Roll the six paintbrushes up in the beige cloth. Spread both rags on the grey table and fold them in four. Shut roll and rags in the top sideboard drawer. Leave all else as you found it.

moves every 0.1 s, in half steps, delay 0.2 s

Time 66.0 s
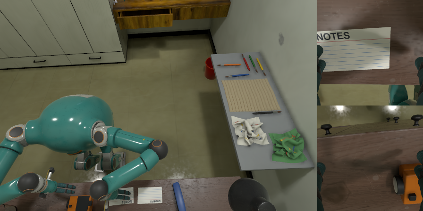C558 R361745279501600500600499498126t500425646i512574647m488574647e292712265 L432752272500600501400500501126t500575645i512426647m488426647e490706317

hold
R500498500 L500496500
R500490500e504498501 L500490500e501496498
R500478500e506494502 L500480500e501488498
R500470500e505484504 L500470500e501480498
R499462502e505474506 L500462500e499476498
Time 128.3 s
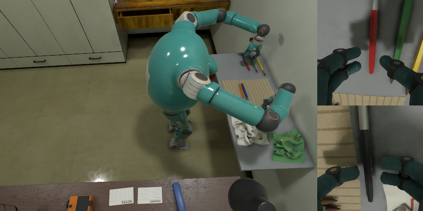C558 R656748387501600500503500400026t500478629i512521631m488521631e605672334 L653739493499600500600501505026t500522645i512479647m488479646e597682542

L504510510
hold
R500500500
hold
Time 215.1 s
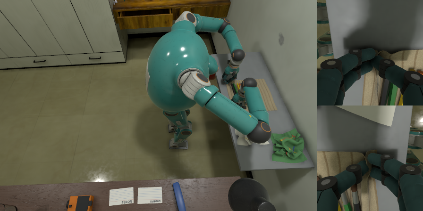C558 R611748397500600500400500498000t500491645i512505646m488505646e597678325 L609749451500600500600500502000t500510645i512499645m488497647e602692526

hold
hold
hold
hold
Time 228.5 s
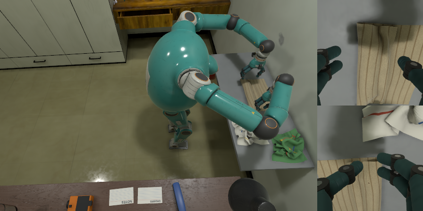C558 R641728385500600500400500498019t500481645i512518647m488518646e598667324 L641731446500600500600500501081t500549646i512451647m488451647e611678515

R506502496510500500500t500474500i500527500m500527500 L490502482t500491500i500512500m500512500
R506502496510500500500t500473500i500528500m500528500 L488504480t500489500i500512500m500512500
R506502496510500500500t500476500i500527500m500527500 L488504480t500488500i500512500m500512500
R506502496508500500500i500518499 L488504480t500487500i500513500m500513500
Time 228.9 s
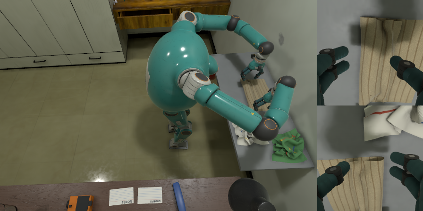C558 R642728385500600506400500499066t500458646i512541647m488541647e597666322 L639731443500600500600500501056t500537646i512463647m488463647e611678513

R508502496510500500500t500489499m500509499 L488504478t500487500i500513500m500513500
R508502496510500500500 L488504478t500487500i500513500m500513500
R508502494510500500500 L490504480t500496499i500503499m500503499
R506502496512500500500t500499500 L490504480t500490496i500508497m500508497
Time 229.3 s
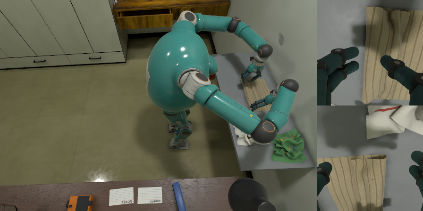C558 R644729384500599513400500499115t500434646i512566647m488566647e595667320 L636732438500600500600500501026t500522646i512478647m488478647e612679509

R506504496512500500500 L490504482t500497499i500502499m500502499
R506504496510500498500t500501500 L490506484t500491497i500508498m500508498
R506504496510500498500 L492508484500500502500t500487494i500511496m500511496
R506504496512500500500 L494508486t500483491i500514494m500514494
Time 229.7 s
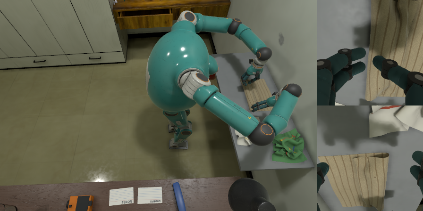C558 R646729383500598521400500499119t500431645i512567646m488567647e593668318 L634733434500600500600500501008t500511644i512487645m488487645e612680506

R506504496512500502500 L494508488t500505503i500497502m500497502
R506504496512500500500 L494508488t500507504i500495503m500495503
R504504496510500500500 L496508490t500510505i500495503m500495503
R504506496510500500500 L498508494
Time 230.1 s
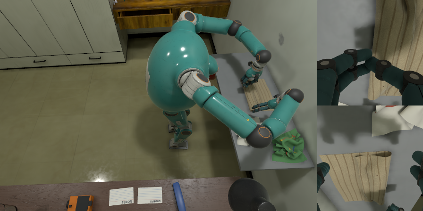C558 R647730382500596529400500499118t500432645i512567646m488567647e591670317 L632734431499600500600501501000t500503640i512494643m488494643e612681503

R504504498512500500500 L498510494
R504506498510500500500 L498510496
R504506498510500500500 L500510496
R502506498510500500500 L500508496
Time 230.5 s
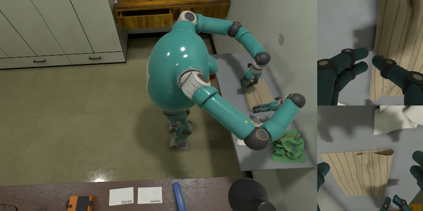C558 R648731382499593537400500499118t500432645i512567646m488567647e589672315 L632736429500600500600500501005t500512645i512489646m488490646e612682501

R502506496510500500500 L500508496
R504504496508500498500 L500508496
R504504498508500500500 L500508498
R502504500508500500500 L500508498
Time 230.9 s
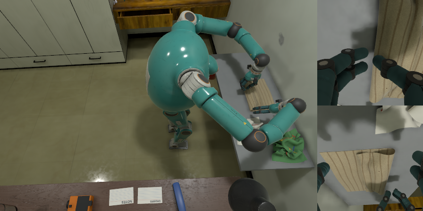C558 R649732382499590544400500499118t500432645i512567646m488567647e587674314 L632738428500600500600500501006t500512645i512489646m488490646e612683501

R502504500508500500500 L500508498
hold
hold
R500500500
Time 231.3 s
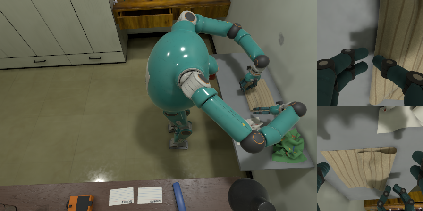C558 R649733381499587549400500499118t500432645i512567646m488567647e586675313 L632740428500600500600500501006t500512645i512489646m488490646e612684500

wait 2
L502504500
L502506500
L502508500
L502508498
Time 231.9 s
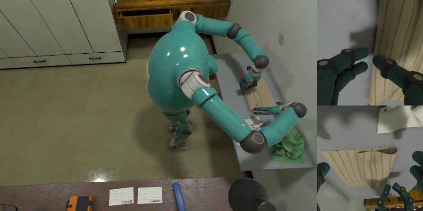C558 R649733381499587550400500499118t500432645i512567646m488567647e586676313 L632741428500600500600500501006t500512645i512489646m488489646e612684500

L504510498
L504508500
L502508500
L502506500498498498500
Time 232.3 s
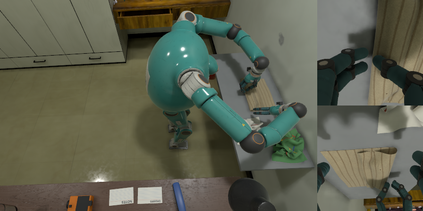C558 R649733381499587549400500499118t500432645i512567646m488567647e586676313 L633743427500600500600500501006t500512645i512489646m488489646e612685499

L500504500
L500502500500500500500
hold
hold
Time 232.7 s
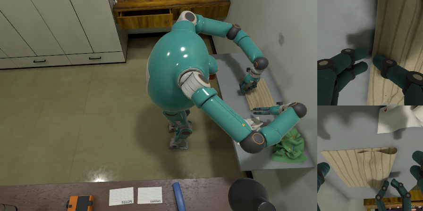C558 R649733381499587549400500499118t500432645i512567646m488567647e586676313 L633744427500600499600500502006t500512645i512489646m488489646e611685500

hold
L504498500
L508498500
L508498500
L508498500
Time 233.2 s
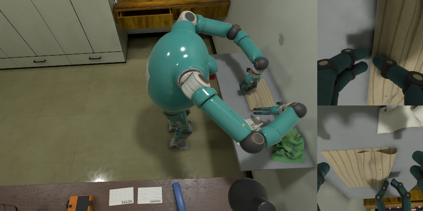C558 R649733381499587549400500499118t500432645i512567646m488567647e586676313 L633744427500600500600500502006t500512645i512489646m488489646e612685500

L508498500
L510498500
L510498500
L510498500
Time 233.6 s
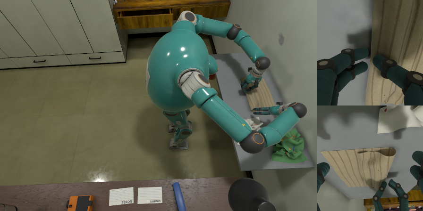C558 R649733381499587549400500499118t500432645i512567646m488567647e586676313 L635743427500600500600500502006t500512645i512489646m488489646e612685499

L510500500
L510500500
L512498500
L512498500
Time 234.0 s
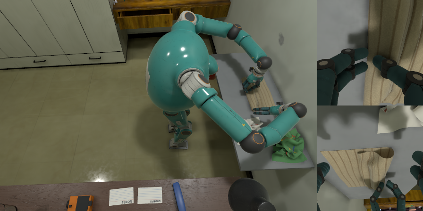C558 R649733381499587549400500499118t500432645i512567646m488567647e586676313 L637743428500600500600500502006t500512645i512489646m488489646e612684499

L512500498
L512500500
L512500500
L510500500
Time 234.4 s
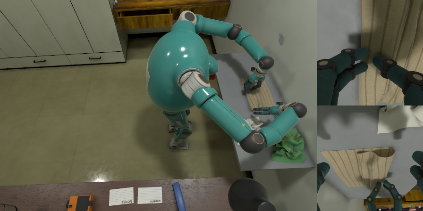C558 R649733381499587549400500499118t500432645i512567646m488567647e586676313 L640743427500600500600500502006t500512645i512489646m488489646e612684498

L510500500
L510500500
L510500500
L510500500
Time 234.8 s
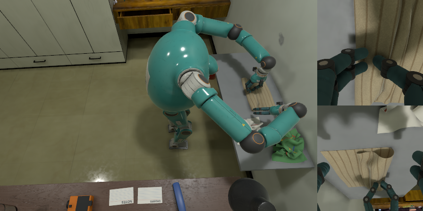C558 R649733381499587549400500499118t500432645i512567646m488567647e586676313 L642743428500600500600500502006t500512645i512489646m488489646e612683497

L510500500
L510500500
L510500500
L510500500
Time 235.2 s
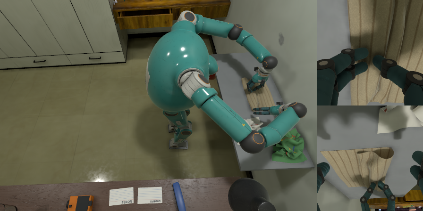C558 R649733381499587549400500499118t500432645i512567646m488567647e586676313 L644743428500600500600500502006t500512645i512489646m488489646e612683496

L508500500
L508500500
hold
hold
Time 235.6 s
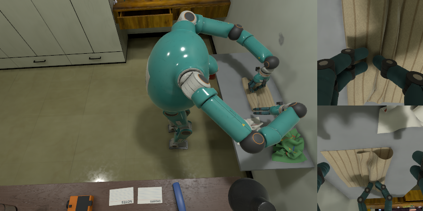C558 R649733381499587549400500499118t500432645i512567646m488567647e586676313 L646743428500600500600500502006t500512645i512489646m488489646e613682495

hold
L494494500
L488486500
L482486502502502500500
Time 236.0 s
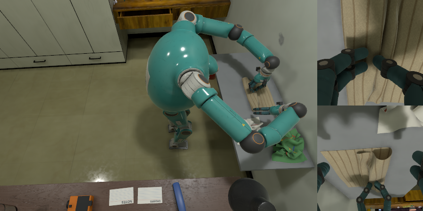C558 R649733381499587549400500499118t500432645i512567646m488567647e586676313 L647743428500600500600500502006t500512645i512489646m488489646e613682494

L476492502
L470496500500500500500
L468498499
L468500499
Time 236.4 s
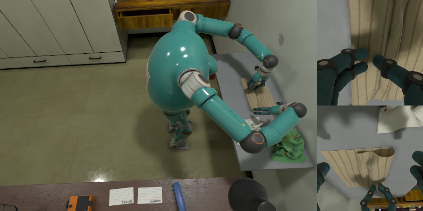C558 R649733381499587550400500499118t500432645i512567646m488567647e586676313 L643740428500600501600500501006t500512645i512489646m488489646e613681496

L468502499
L470504500
L474508500
L482514500
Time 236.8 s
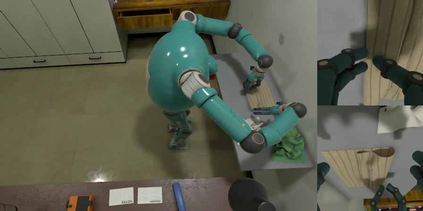C558 R649733381499587550400500499118t500432645i512567646m488567647e586676313 L636740427500600500600500501006t500512645i512489646m488489646e612682499

L488518500
L492522500
L494522500
L498514500
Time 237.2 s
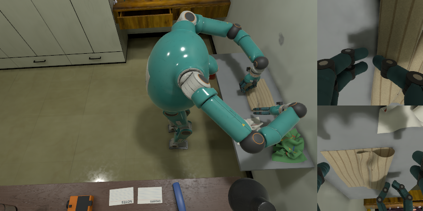C558 R649733381499587549400500499118t500432645i512567646m488567647e586676313 L632743427500600500600500501006t500512645i512489646m488489646e612685500

hold
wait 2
L502500500
L506500500
L508500500
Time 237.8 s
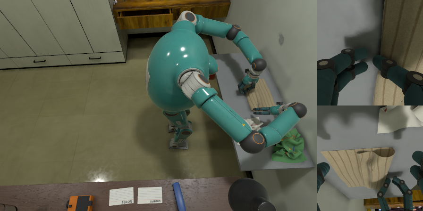C558 R649733381499587549400500499118t500432645i512567646m488567647e586676313 L631746427500600500600500501006t500512645i512489646m488489646e611686500

L508498498
L508498498
L510498500
L510498500
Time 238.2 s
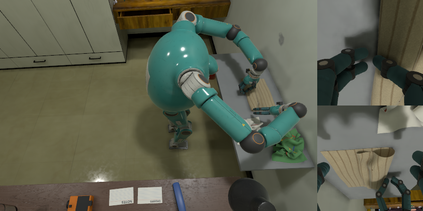C558 R649733381499587549400500499118t500432645i512567646m488567647e586676313 L633746427500600500600500501006t500512645i512489646m488489646e611686499

L510498500
L510498500
L512498500
L512498500
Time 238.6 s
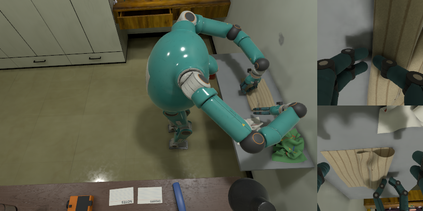C558 R649733381499587549400500499118t500432645i512567646m488567647e586676313 L635745427500600500600500501006t500512645i512489646m488489646e612685499

L512500500
L512500500
L510500500
L510498500
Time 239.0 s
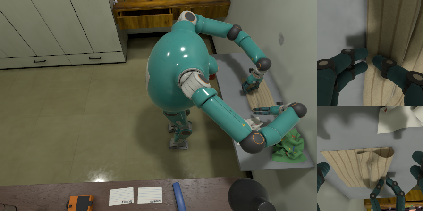C558 R649733381499587549400500499118t500432645i512567646m488567647e586676313 L637745427500600500600500501006t500512645i512489646m488489646e612685498

L512500500
L512500500
L512500500
L512500500
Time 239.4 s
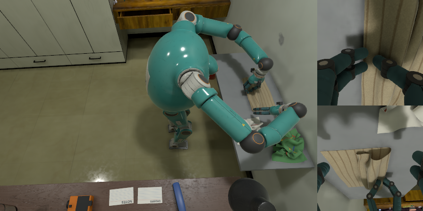C558 R649733381499587549400500499118t500432645i512567646m488567647e586676313 L640745427500600500600500501006t500512645i512489646m488489646e612684497

L510500500
L510500500
L510500500
L510500498
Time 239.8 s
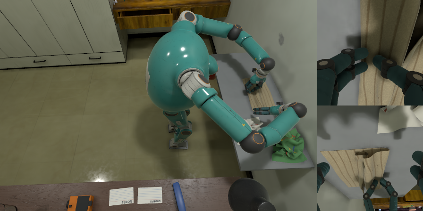C558 R649733381499587549400500499118t500432645i512567646m488567647e586676313 L642745428500600500600500501006t500512645i512489646m488489646e612684496

L510498498
L510498500
L508500500
L506502500
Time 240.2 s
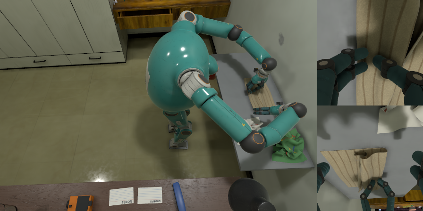C558 R649733381499587549400500499118t500432645i512567646m488567647e586676313 L644745427500600500600500501006t500512645i512489646m488489646e612683495

hold
hold
hold
hold
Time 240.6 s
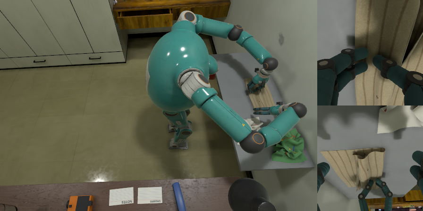C558 R649733381499587549400500499118t500432645i512567646m488567647e586676313 L646745427500600500600500501006t500512645i512489646m488489646e612683495

hold
hold
L500496502t500505500i500495500m500495500
L500492502t500513500i500486500m500486500
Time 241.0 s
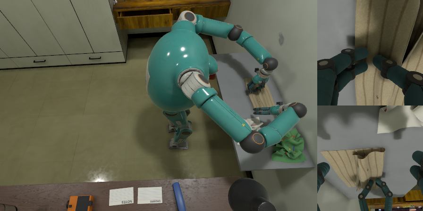C558 R649733381499587549400500499118t500432645i512567646m488567647e586676313 L646745427500600500600500501006t500512645i512489646m488489646e612683495

L500492500t500521500i500479500m500479500
L500492500498498500500t500525500i500474500m500474500
L500492500t500527500i500473500m500472500
L500492500500500500500t500522500i500478500m500478500
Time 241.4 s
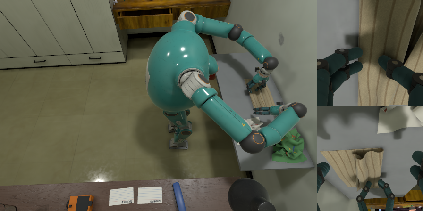C558 R649733381499587549400500499118t500432645i512567646m488567647e586676313 L646744428500600500600500501029t500524645i512478646m488478646e612682495

L500490500t500516499
L500490500t500506500i500494500
L500490500t500501500
L500490500
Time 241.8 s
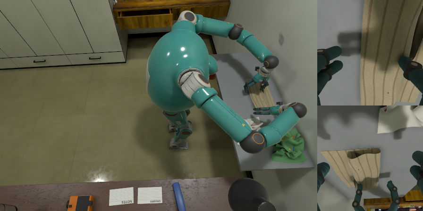C558 R649733381499587549400500499118t500432645i512567646m488567647e586676313 L646742428500600500600500502084t500552646i512450647m488450647e613682495

L500490500
L500492500
L502492500
L504492500
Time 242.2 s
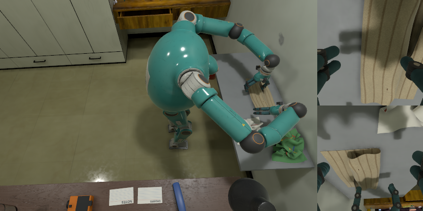C558 R649733381499587549400500499118t500432645i512567646m488567647e586676313 L646740428500600500600500502087t500553646i512449647m488449646e613680496

L504494500
L506494500
L508496500
L508498500
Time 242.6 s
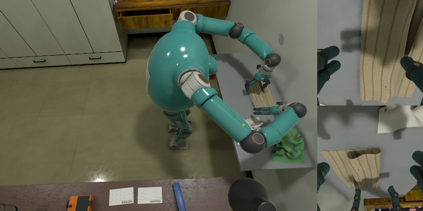C558 R649733381499587549400500499118t500432645i512567646m488567647e586676313 L646738428500600500600500502087t500553646i512449647m488449646e613679495

L508498500
L510498500
L510498500
L508498500
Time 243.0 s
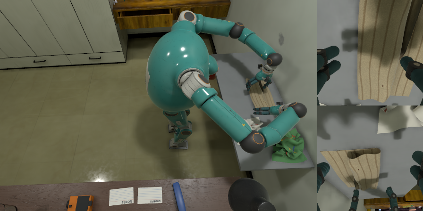C558 R649733381499587549400500499118t500432645i512567646m488567647e586676313 L648737428500600500600500502087t500553646i512449647m488449646e613679495

L508498500
L508500500
L508500500
L508500500
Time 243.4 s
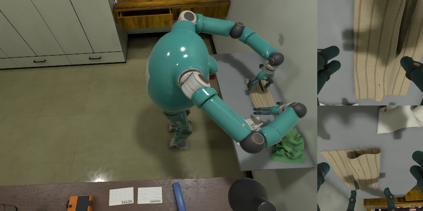C558 R649733381499587549400500499118t500432645i512567646m488567647e586676313 L650737428500600500600500502087t500553646i512449647m488449646e613678494

hold
hold
hold
L500508500
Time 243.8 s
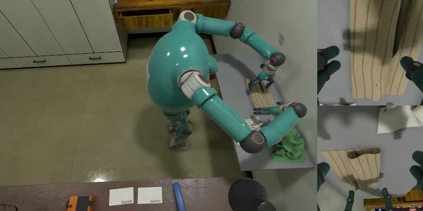C558 R649733381499587549400500499118t500432645i512567646m488567647e586676313 L651737428500600500600500502087t500553646i512449647m488449646e614678493

L500516500
L500520500
L500520500
L498522500
L498524498
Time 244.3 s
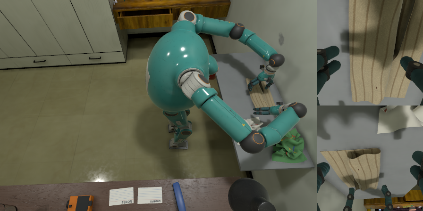C558 R649733381499587549400500499118t500432645i512567646m488567647e586676313 L652740428500600500600500502087t500553646i512449647m488449646e613679493

L500524498
L500522500
L500520500
L500516500
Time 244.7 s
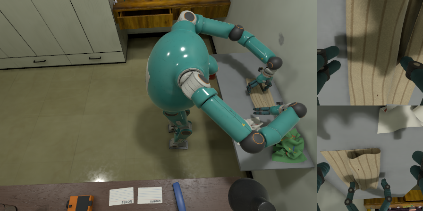C558 R649733381499587549400500499118t500432645i512567646m488567647e586676313 L651745428500600500600500502087t500553646i512449647m488449646e613682492

L500510500
hold
hold
hold
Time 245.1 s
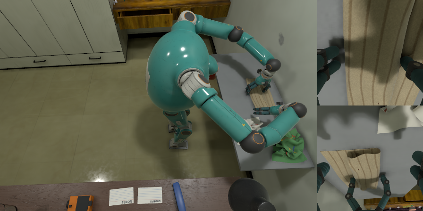C558 R649733381499587549400500499118t500432645i512567646m488567647e586676313 L651748428500600500600500502087t500553646i512449647m488449646e612683492

hold
L498500500
L494500500
L492500500
L492500502500500502500
L492500502
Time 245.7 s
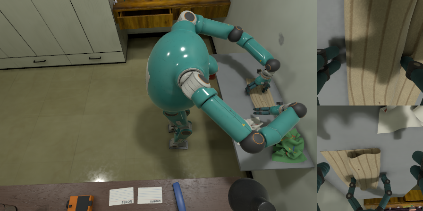C558 R649733381499587549400500499118t500432645i512567646m488567647e586676313 L650748428500600500600500502087t500553646i512449647m488449646e612683492

L490500500
L490500498
L490500500t500499500e498510504
L488500500
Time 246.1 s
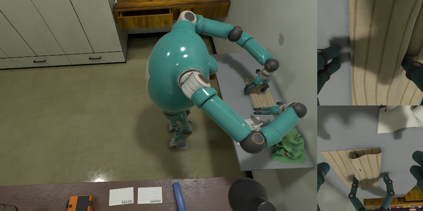C558 R649733381499587549400500499118t500432645i512567646m488567647e586676313 L648748428500600500600500502088t500553646i512449647m488449646e612684493

L488500500
L490500500
L488500500
L488500500
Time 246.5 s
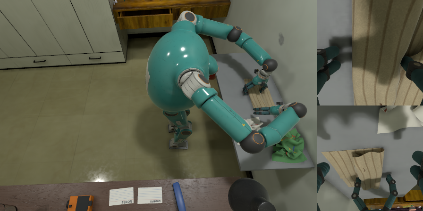C558 R649733381499587549400500499118t500432645i512567646m488567647e586676313 L646748428500600500600500502087t500553645i512449647m488449646e612685494

L490500500
L490500500
L488500500t500499500
L488500500
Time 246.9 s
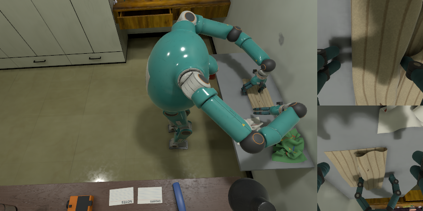C558 R649733381499587549400500499118t500432645i512567646m488567647e586676313 L644748428500600500600500502087t500553645i512449647m488449646e612686495

L490500500
L490500500
L490500500
L490500500
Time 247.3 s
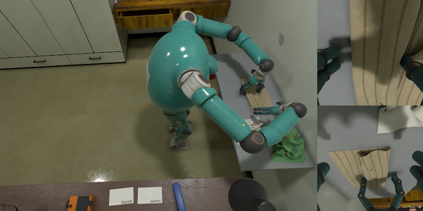C558 R649733381499587549400500499118t500432645i512567646m488567647e586676313 L641748427500600500600500502087t500553645i512449647m488449646e611686496

L490500500
L492500500
L492500500
L494500500
